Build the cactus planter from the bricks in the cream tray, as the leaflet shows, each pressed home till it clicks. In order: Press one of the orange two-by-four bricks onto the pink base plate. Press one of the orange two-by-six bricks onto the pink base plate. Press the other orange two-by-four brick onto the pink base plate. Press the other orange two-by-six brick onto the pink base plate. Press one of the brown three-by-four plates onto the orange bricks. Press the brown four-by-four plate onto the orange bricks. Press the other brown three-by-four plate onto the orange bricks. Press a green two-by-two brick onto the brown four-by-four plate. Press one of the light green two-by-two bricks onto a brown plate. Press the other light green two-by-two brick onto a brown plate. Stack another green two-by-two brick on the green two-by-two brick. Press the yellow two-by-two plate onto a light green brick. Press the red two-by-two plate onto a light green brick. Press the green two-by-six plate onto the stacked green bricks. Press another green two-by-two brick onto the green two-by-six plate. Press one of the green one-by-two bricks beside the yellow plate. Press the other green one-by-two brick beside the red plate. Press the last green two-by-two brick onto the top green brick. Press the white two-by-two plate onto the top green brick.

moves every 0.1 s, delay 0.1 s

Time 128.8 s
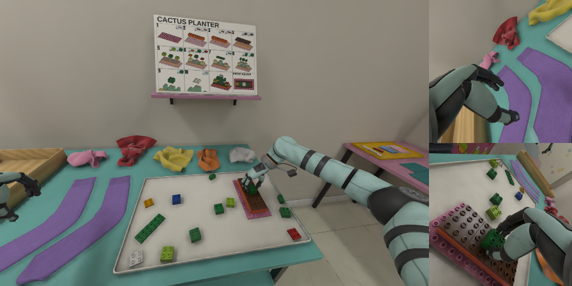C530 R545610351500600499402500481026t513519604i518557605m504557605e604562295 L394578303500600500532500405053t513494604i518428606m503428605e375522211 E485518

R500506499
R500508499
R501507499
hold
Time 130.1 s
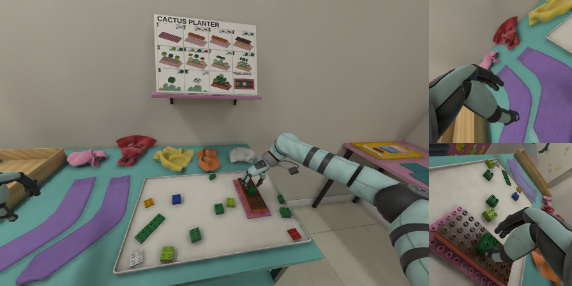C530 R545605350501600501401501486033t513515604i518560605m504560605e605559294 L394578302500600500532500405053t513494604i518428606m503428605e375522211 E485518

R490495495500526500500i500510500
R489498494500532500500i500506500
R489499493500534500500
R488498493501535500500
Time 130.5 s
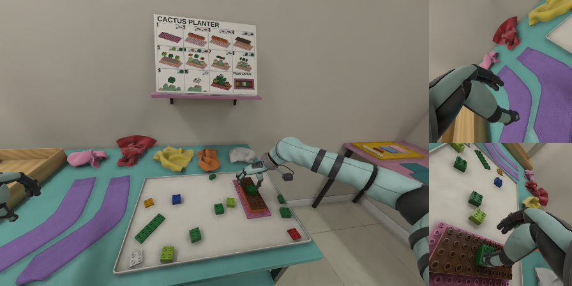C530 R541604348502600500404502528052t513507604i518571605m504571605e610555290 L394578303500600500532500405053t513494604i518428606m503428605e375522211 E485518

R487498493501535501500
R487499492500535501500
R487499492500535501500
R487498493500535500500
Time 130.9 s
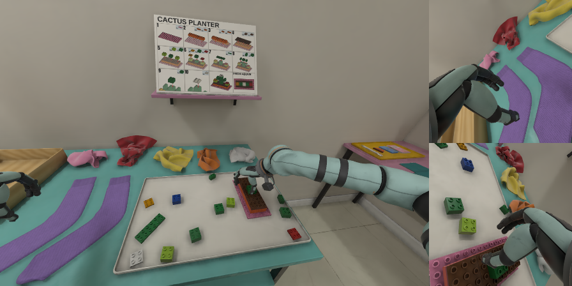C530 R535604346502600499431501573053t513506604i518572605m504572605e612549288 L394578303500600500532500405053t513494604i518428606m503428605e375522211 E485518

R488499494500535500500
R488501494501535500500
R488504494501533500500
R490506495501530500500e474503519
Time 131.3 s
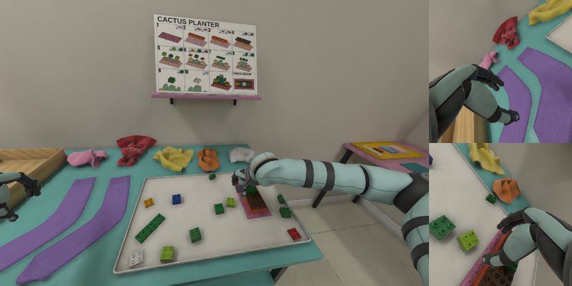C530 R529605343501600499476501597053t513506604i518572605m504572605e606550294 L394578303500600500532500405053t513494604i518428606m503428605e375522211 E485518

R493506496500522500500
R496504497500514500500
R498502498500507499500
R500500498
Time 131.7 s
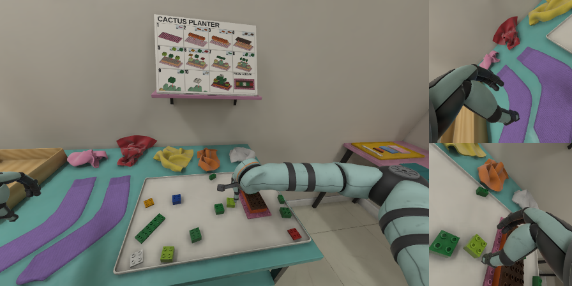C530 R527608342500600500505500600053t513506604i518572605m504572605e598551299 L394578303500600500532500405053t513494604i518428606m503428605e376522211 E485518

hold
hold
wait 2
R496511497500500501500t500506500i500495500m499495500
R492524496
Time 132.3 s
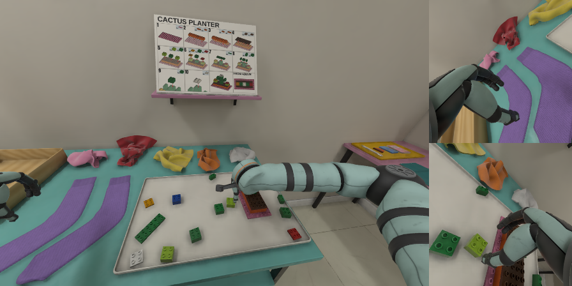C530 R527608342501600499506500600053t513506604i518572605m504572605e597551300 L394578303500600500532500405053t513494604i518428606m503428605e375522211 E485518

R494524497500500501500t500506500
R498518498t500505500i500495500m500495500
R501510498t500504500i500495500m500495500
Rt500504500i500495500
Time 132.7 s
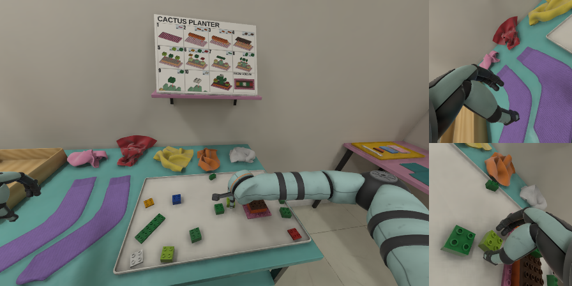C530 R524618341500600499506501600041t513513604i518566605m503566605e595557301 L394578303500600500532500405053t513494604i518428606m503428605e376522211 E485518

Rt500504500i500495500m500495500
R500498499i500494500m500495500
Rt500504500i500494500
Ri500494500m500495500
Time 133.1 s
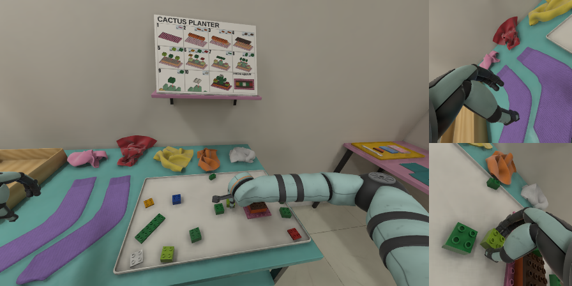C530 R524619341500600499506501600031t513517604i518560606m503560605e595558301 L394578303500600500532500405053t513494604i518428606m503428605e375522211 E485518

Rt499500500i500498500m501500500
Rt500509498i500493498m500498499
R501497499t501519495i499488496m500495498
R501494499t503526492i499484494m500493497
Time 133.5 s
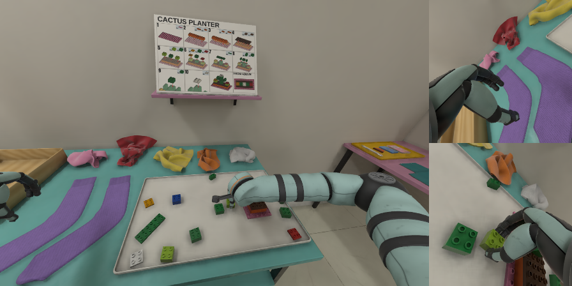C530 R524618341500600499506501600028t512517604i518557606m503558605e595558301 L394578303500600500532500405053t513494604i518428606m503428605e375522211 E485518

R501491499t503524493i499485495m500493498
R503488499t503524493i499483495m500492498
R510481497500497500500
R519475495500494500500
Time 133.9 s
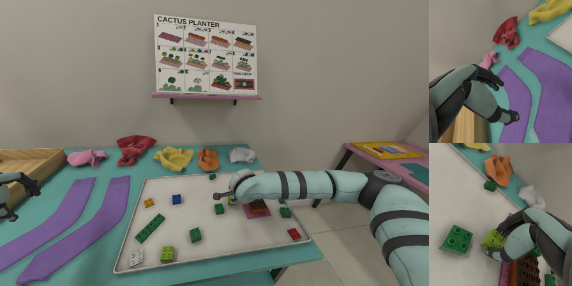C530 R525614340500600499505501600026t513518604i517557605m503558605e596556301 L394578303500600500532500405053t513494604i518428606m503428605e376522211 E485518

R530475493500492500500
R537479491500490500500
R539488490500489500500
R537497491500489500500
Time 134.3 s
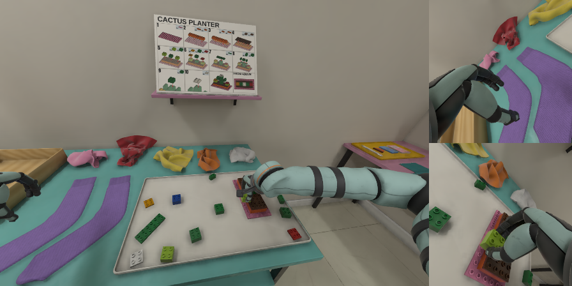C530 R538605337500600500492500600026t513518604i517557606m503557605e609548291 L394578303500600500532500405053t513494604i518428606m503428605e375522211 E485518

R528502494499492500500
R517505496499495500500
R508504498
L500499499
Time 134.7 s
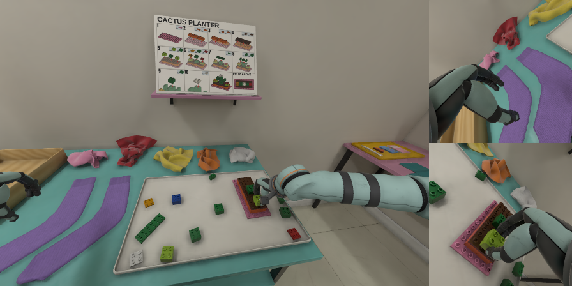C530 R549607335500600499481501598026t513518604i517557606m503557605e618544280 L394578303500600500532500405053t513494604i518428606m503428605e375522211 E485518

hold
hold
R499501500
R499504500
R499505500
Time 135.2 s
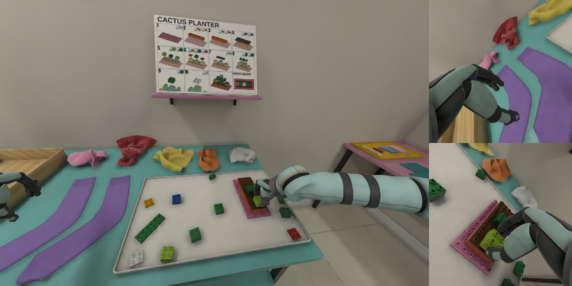C530 R549608336500600499481501598026t513518604i517557606m503557605e618544280 L394578303500600500532500405053t513494604i518428606m503428605e375522211 E485518

R500503499
R501501499
R501500499
hold
